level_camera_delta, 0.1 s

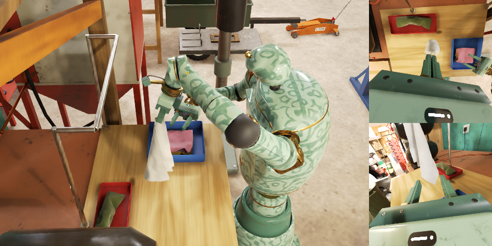R -28 1049 1162, -41 10 -90, -91 0 42, 48. L -82 813 936, -31 95 -1, 23 9 97, 2. Base. Camera 1235, 0 66 75, 100 0 0

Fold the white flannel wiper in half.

R500500500 L499501501505485500498 B500500500
